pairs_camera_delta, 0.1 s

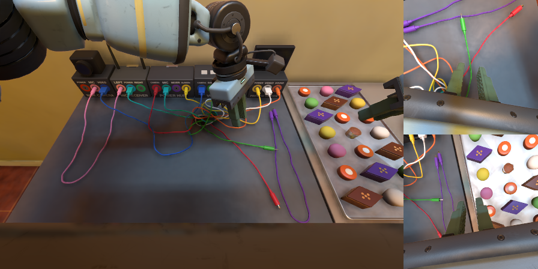R 347 -41 328, -1 25 97, 100 0 1, 19. L 96 -42 419, 29 69 66, -57 68 -46, 24. Base. Head 0 55. Camera 431, 0 -57 -82

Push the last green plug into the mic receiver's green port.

R: position x=+0 y=+0 z=+0 | L: position x=+43 y=+16 z=+0 rotation rx=-0.2 ry=-9.1 rz=-13.5 | base forward=+0 left=+0 turn_left=+0.0 | head pan=+0.0 tilt=-0.1
